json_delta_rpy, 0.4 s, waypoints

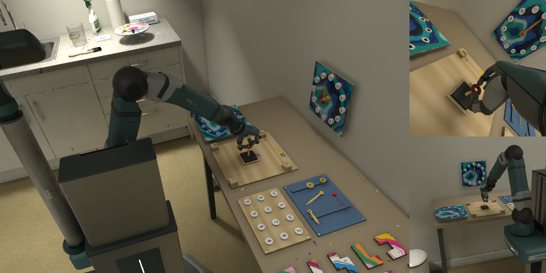R 146 -519 58, 0 0 -100, 14 -99 0, 12, tips 17 27 106, 18 64 108, 6 44 70. Base. Camera -740 -128 872, 77 -19 -61, -30 -95 -9

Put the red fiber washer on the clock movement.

{"arm": {"position": {"x": -0.1, "y": -0.8, "z": -15.5}, "rotation": {"roll": 0.0, "pitch": 0.1, "yaw": -0.1}, "grip": 0.11, "thumb": {"thumb_x": -0.1, "thumb_y": 0.7, "thumb_z": -0.6}, "index": {"index_x": 0.1, "index_y": -2.8, "index_z": -1.2}, "middle": {"middle_x": 0.0, "middle_y": 0.0, "middle_z": 0.1}}, "base": {"forward": 0.1, "left": 0.0, "turn_left": 0.0}}
